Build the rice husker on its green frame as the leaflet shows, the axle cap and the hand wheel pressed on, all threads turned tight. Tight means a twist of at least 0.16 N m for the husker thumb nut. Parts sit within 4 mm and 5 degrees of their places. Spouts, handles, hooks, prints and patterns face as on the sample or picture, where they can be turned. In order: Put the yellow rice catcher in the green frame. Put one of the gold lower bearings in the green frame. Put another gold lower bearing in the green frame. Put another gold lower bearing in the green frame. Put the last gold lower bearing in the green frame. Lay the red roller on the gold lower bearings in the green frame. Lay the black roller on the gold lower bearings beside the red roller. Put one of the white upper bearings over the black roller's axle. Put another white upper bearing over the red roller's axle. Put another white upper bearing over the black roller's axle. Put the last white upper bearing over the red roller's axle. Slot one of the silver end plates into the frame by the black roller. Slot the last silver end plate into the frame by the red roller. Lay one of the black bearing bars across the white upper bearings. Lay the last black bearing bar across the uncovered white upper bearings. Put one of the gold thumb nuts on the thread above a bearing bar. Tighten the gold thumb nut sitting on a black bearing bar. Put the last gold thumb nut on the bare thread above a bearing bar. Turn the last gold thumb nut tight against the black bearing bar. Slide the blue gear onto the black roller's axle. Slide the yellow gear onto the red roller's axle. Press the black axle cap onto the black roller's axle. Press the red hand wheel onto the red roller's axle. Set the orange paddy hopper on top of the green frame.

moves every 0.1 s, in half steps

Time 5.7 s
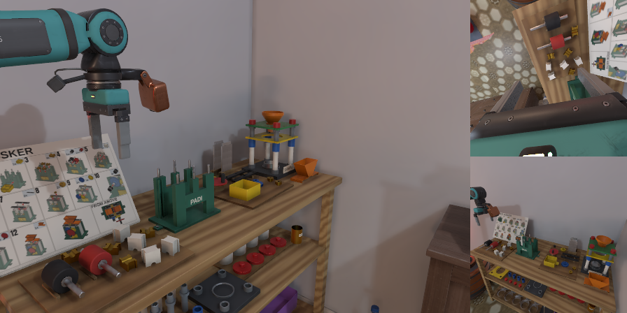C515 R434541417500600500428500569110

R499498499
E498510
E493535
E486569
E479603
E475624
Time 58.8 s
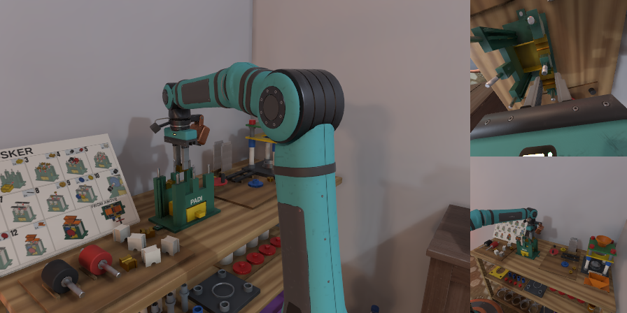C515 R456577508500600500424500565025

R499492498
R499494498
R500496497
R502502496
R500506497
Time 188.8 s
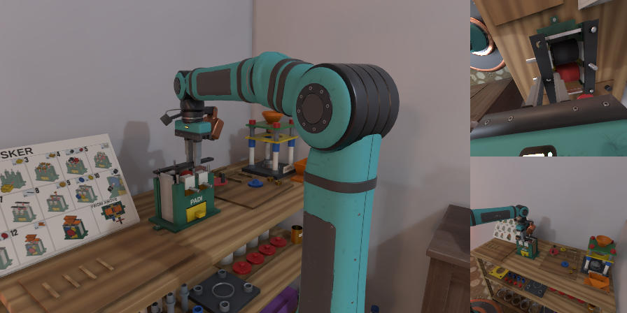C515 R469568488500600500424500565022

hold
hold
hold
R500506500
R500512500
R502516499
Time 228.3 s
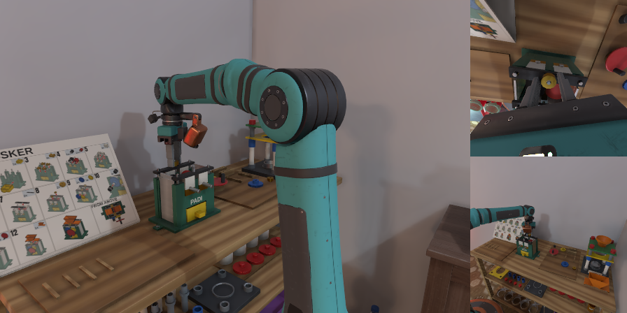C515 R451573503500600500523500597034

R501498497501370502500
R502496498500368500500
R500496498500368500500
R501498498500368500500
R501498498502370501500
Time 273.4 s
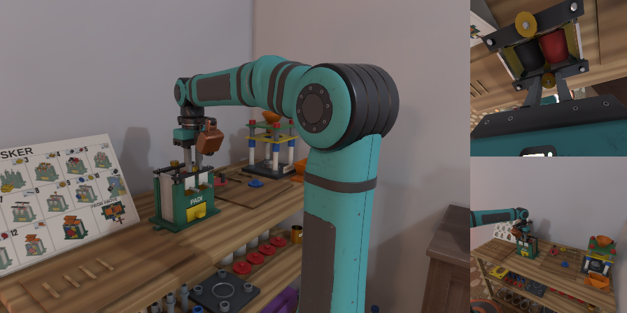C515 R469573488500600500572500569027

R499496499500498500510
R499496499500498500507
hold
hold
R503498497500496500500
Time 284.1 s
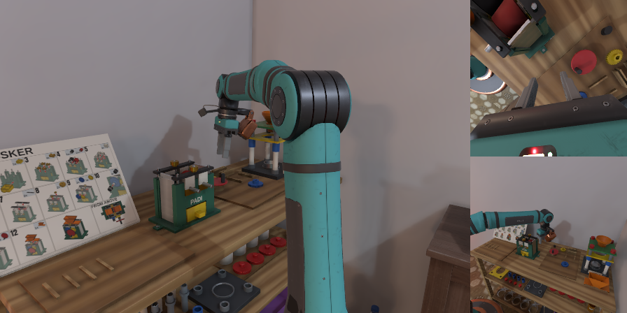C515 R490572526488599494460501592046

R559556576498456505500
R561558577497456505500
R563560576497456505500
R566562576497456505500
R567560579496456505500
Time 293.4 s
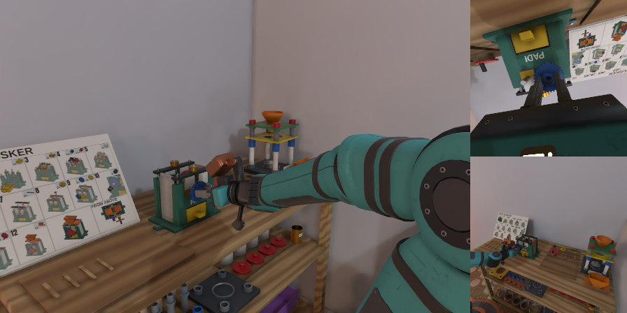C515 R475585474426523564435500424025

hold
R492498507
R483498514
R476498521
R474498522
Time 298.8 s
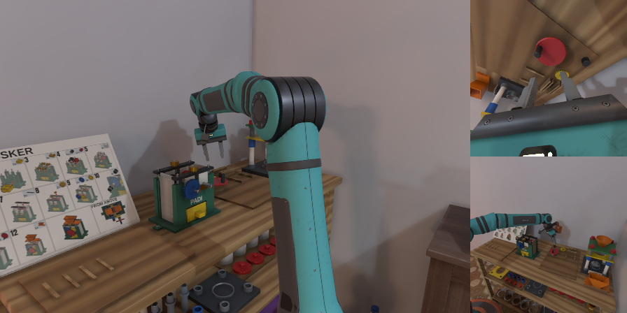C515 R481582555513595529402517490046

R478560596455500506500
R478560594455498507500
R477560590456496511500
R477558584460494513500
R480550568468494512500
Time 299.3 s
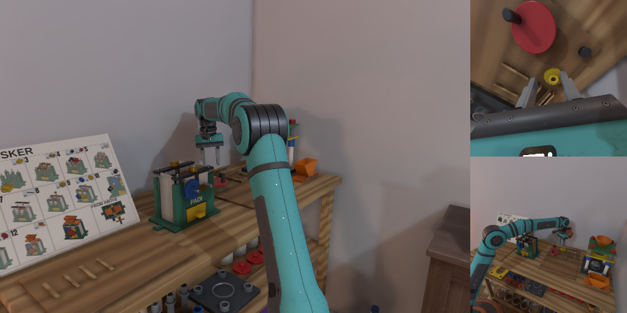C515 R476596576506600497402505483046

R486536550476494510500
R491518527485496505500
R496506511
hold
hold
hold
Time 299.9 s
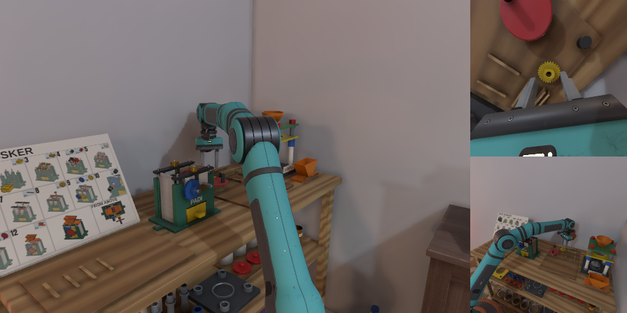C515 R475600581503599488402500481046

hold
hold
R499496496
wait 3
R500508498
R500520498
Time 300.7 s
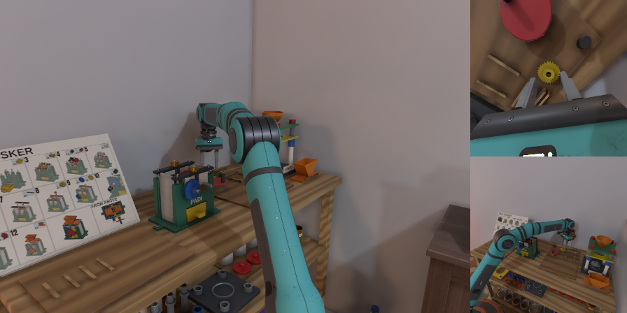C515 R474600581503599488402500481046

R500532498
R500534498
R500532498
R500528498
hold
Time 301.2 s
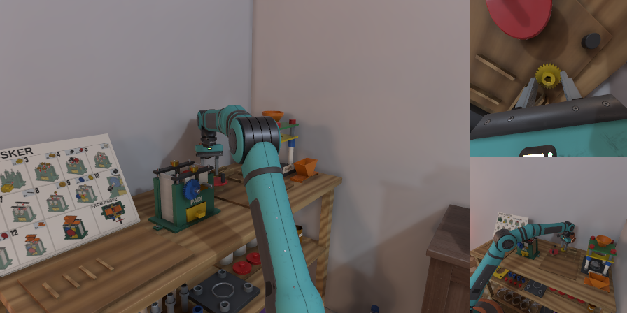C515 R474608581503599488402500481046

hold
R500498498
R500498498502500500460
R500498498502500500460
R501496496500500500462
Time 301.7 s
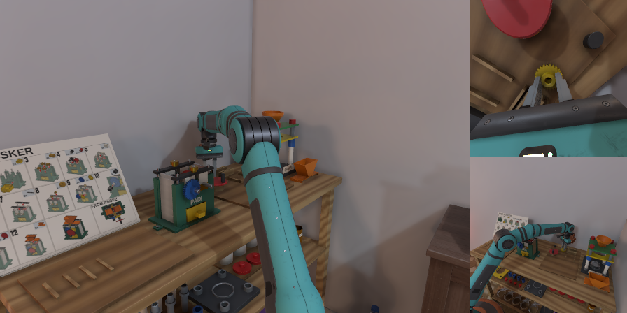C515 R474609581503599488402500481025

hold
hold
hold
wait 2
R499478496
R496456491504500501500
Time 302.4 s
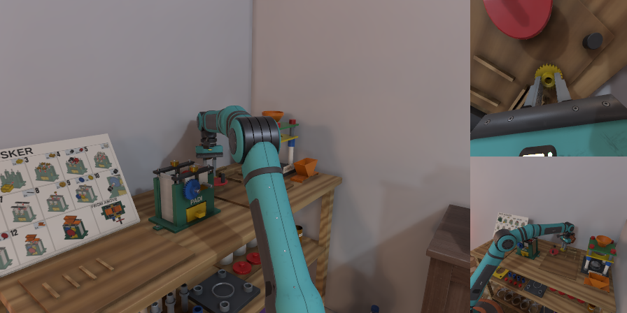C515 R474608581503599488402500481024

R491430474515500499500
R485416450529500495500
R488408426540500493500
R495408411546500493500
R510416402548498495500
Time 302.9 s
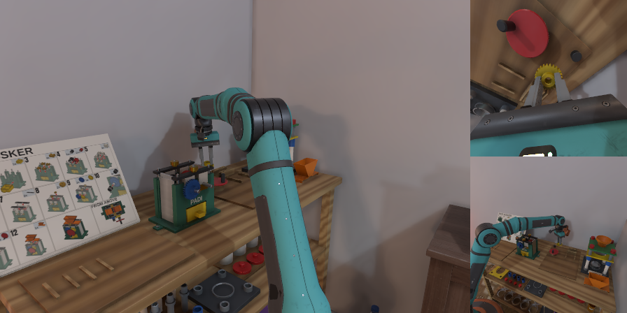C515 R472590568506599512402508482024

R519426396548498495500
R530438390549496497500
R536446387549496499500
R544456386549494500500
R548462386546492502500
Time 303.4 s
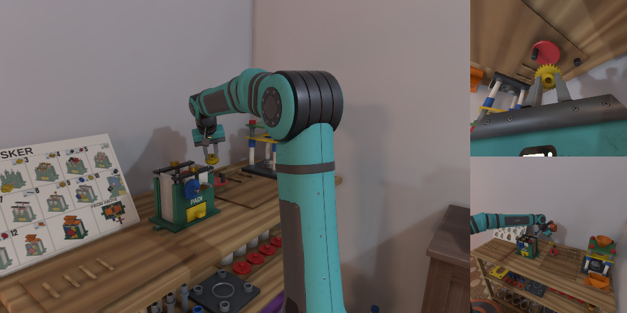C515 R480578545507587548403516484024

R549472389546490504500
R551476391546490506500
R551482393545488508500
R549486395543486510500
R545492398543484510500
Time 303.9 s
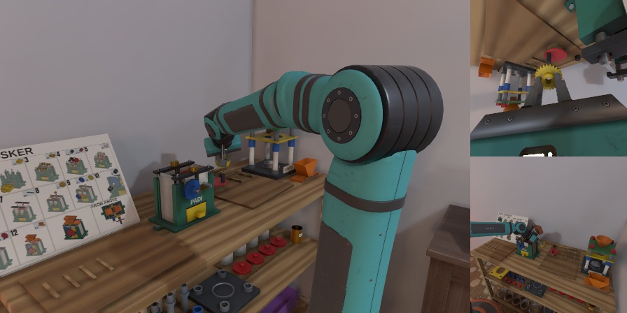C515 R491574521497566575403517481024

R541496402540482512500
R538502406540480512500
R533504407538478513500
R526508410538474513500
R520510416535472516500
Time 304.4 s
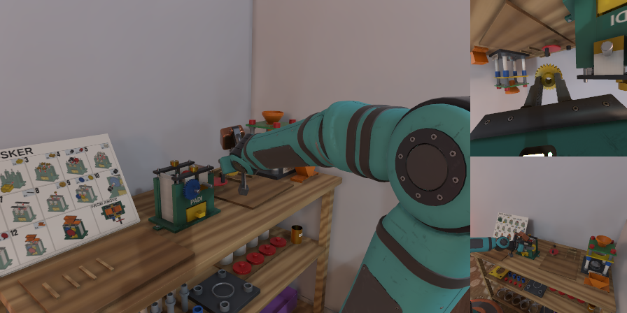C515 R498575500478539589406516470024

R513516422533468516500
R504518427528466516500
R489522434521462517500
R480524441517458516500
R471526452510456516500
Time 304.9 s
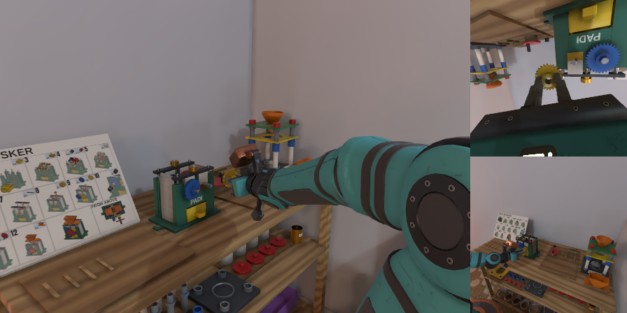C515 R497580485450518585416512448024

R465526461505454515500
R460522473500456514500
R461518485496460512500
R462512498495470509500
R466506509497482506500
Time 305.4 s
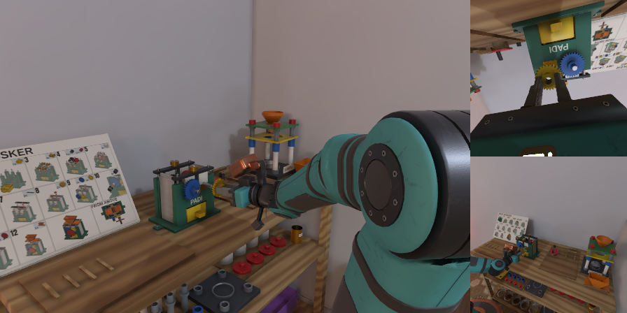C515 R489584481426513566434504425024

R477502510
hold
hold
R502498499
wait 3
R503498500
hold
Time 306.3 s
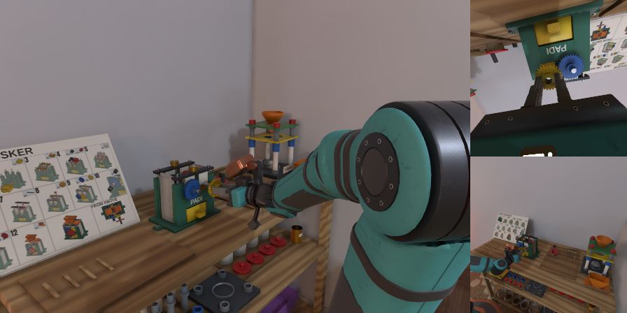C515 R487585482425512565435504424024

hold
hold
R498498504
R492498509501500502500
R491498511
R489496509
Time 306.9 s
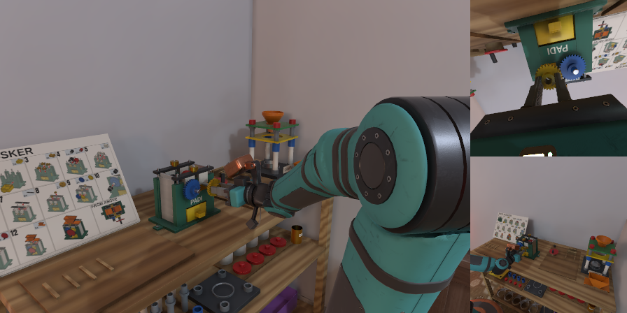C515 R485585483425511565435504424024

R491496505501500502500
R493496504
R497498503
hold
hold
hold
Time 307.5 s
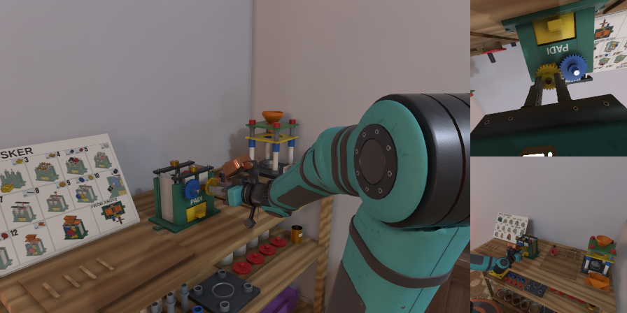C515 R484585484425511565435504424024

R492498507
R483498514
R476498521502500499500
R474498522
R479498518
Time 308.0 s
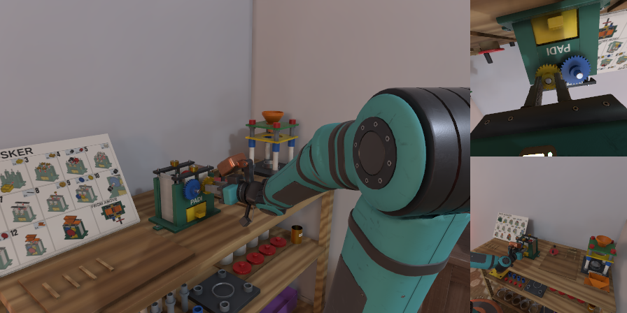C515 R480585488425511565435505424024

R484498512
hold
hold
hold
R502498499500500500510
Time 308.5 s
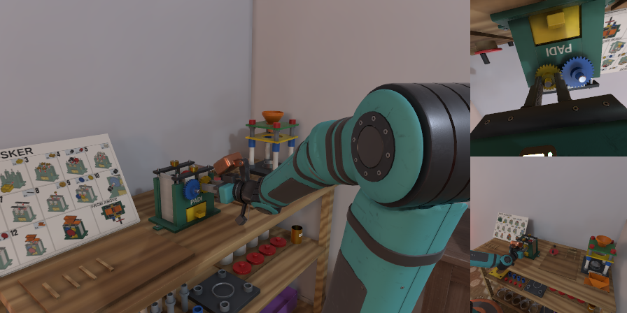C515 R478585489425511565435505424024

hold
hold
hold
hold
hold
R517496486
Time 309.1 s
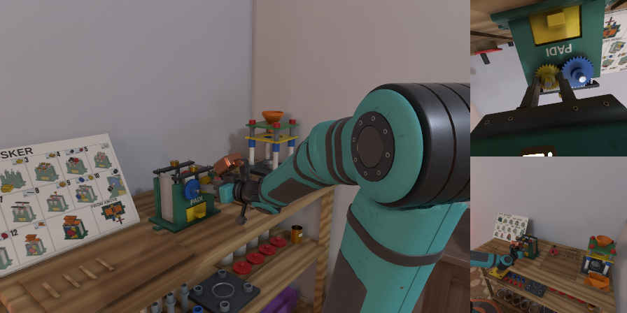C515 R478585489425511565435505424034

R532492473
R544484462
R544478462500504500500
R534464478502516499500
R521450497502528499510
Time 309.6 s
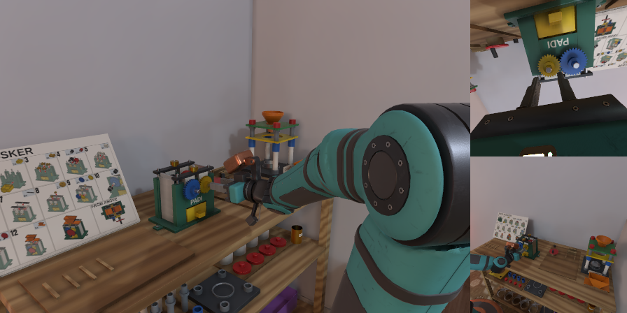C515 R486580483428511569431505428034

R509434519497538500500
R501430533492542500500
R493436544484542500500
R488446551477540500500
R482458558471538500500
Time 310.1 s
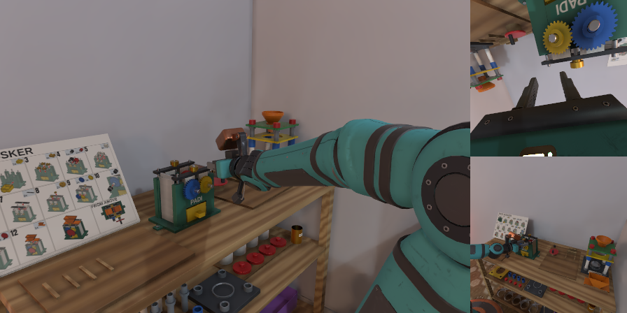C515 R485567492452519586413499452044

R481468563468536499500
R479478563467532499500
R479486565464530497500
R480494563463528496500
R477500564461526497500
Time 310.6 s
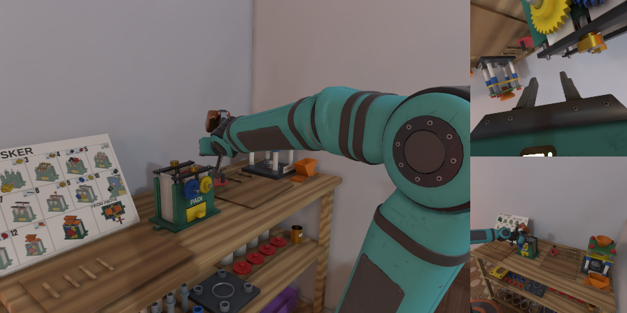C515 R480564506474544586403491475044

R476506564461524497500
R475508564462524497500
R478514563460522497500
R477516561460522496500
R476522562458520498500
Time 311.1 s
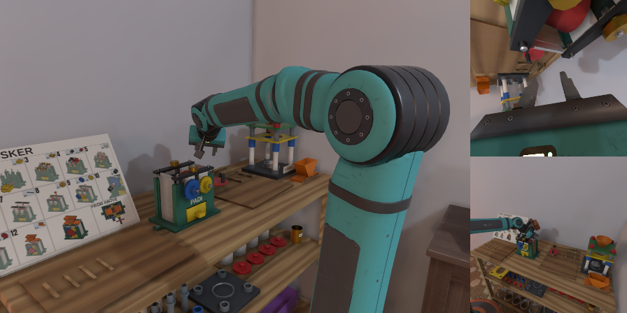C515 R475567521489569572401489496044

R474524563458518497500
R475530563456518499500
R475532564456516499500
R475536563456516498500
R473538564456514499500
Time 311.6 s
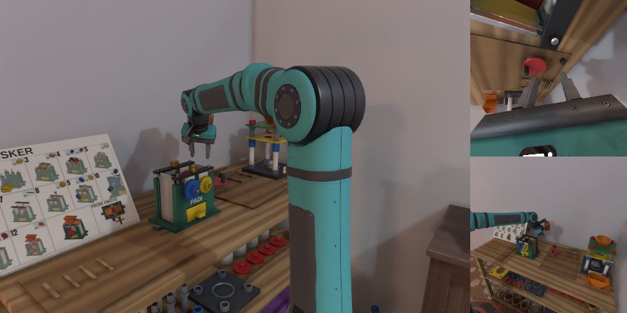C515 R469575535498589545401492512044

R473540563456512501500
R473544564456510502500
R472548563456508501500
R473552564456508502500
R470554565454506503500
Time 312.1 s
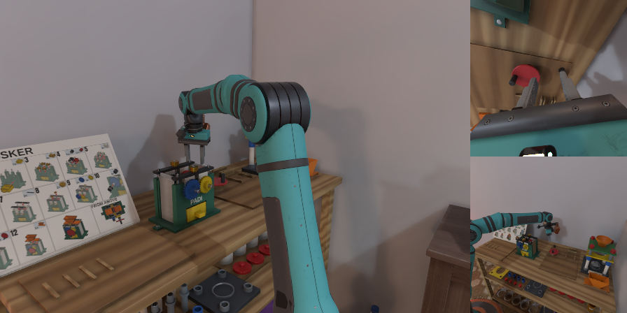C515 R462586550499599512402497522044

R473556565454506506500
R473558563454504506500
R475558559458502506500
R477550549467500506500
R484538537474500504500
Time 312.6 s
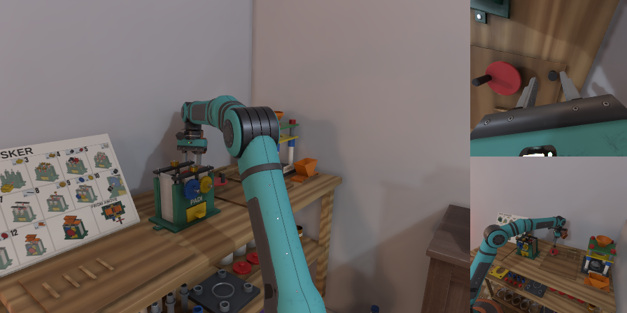C515 R457598564495598481403500524044

R492518518486500503500
hold
hold
hold
hold
hold
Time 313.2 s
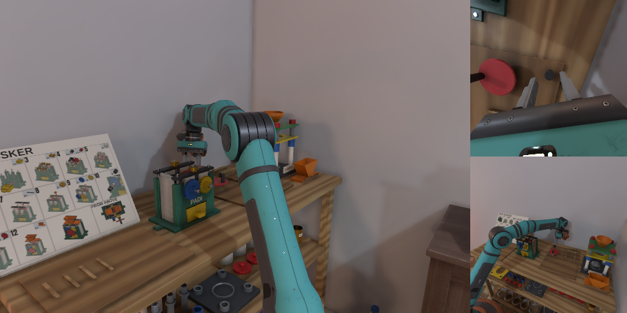C515 R456600565494597477403500524044

hold
hold
R499496496
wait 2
R500510498
R500524498
R500538498
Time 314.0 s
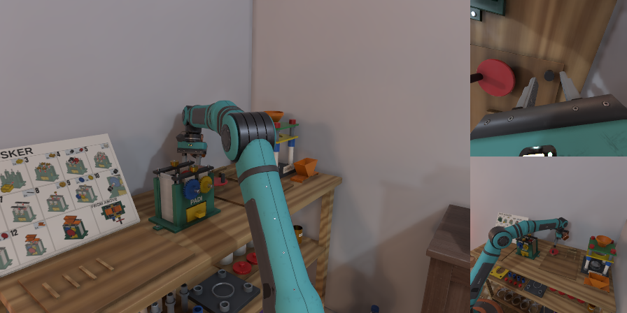C515 R456602565494597477403500524044

R500540498
R500536498
R500530498
R500518498
hold
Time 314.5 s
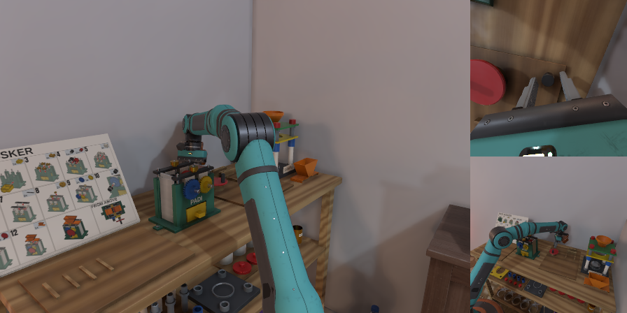C515 R456610565494597477403500524044

hold
R501496498500500500460
R501498498500500500460
R501498498500500500460
R499498496500500500477
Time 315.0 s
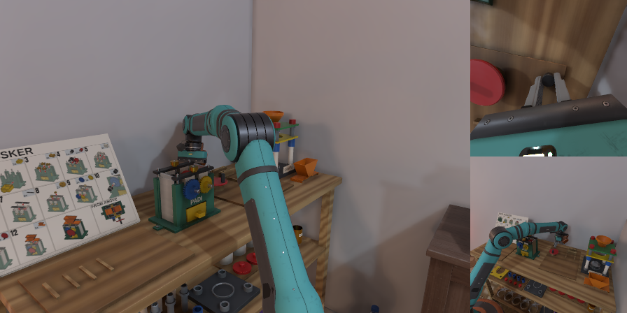C515 R456610565494597477403500524023

hold
hold
R501478496
R502458491502500500500
R505434480514500497500
R510422467528500495500
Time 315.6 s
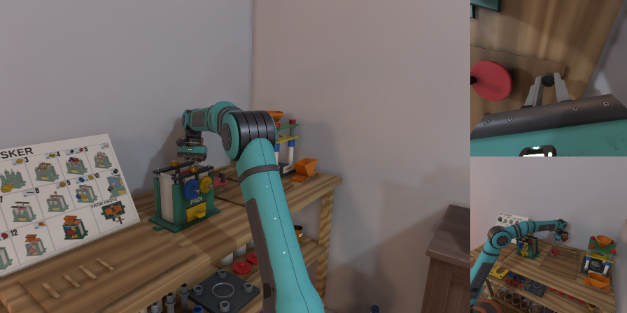C515 R456604564495598480403500524023

R515414451539500492500
R519412444545500491500
R521416437547500490500
R522420433548498492500
R525424428548496494500
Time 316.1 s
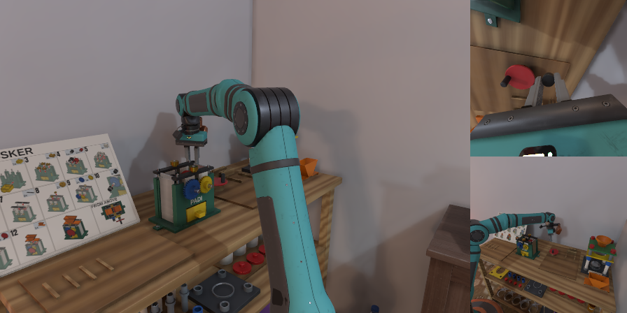C515 R461586551501599514403498523023

R527428425548494494500
R527434422548492495500
R527438420547490498500
R528444419547488498500
R531448417545486500500
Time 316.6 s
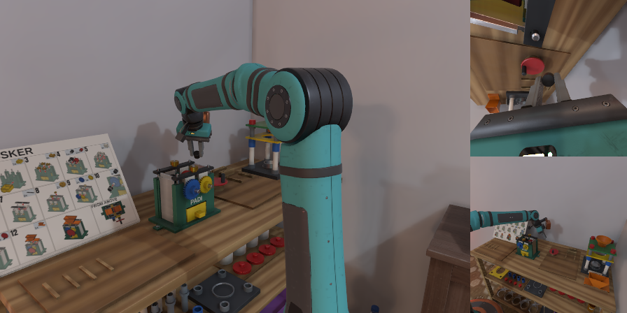C515 R467572534501587549401493515023

R531454414545484501500
R529458413544484500500
R529464413542482502500
R528470414540480503500
R529478415540478504500
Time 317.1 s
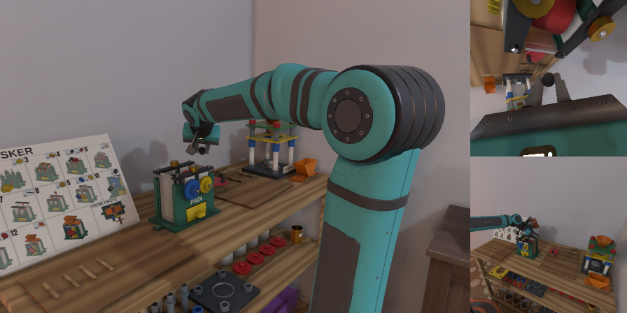C515 R473564515492567574401490498023

R528482416538478504500
R525488415538476503500
R525492416536474505500
R522498418534474504500
R522502420532474503500
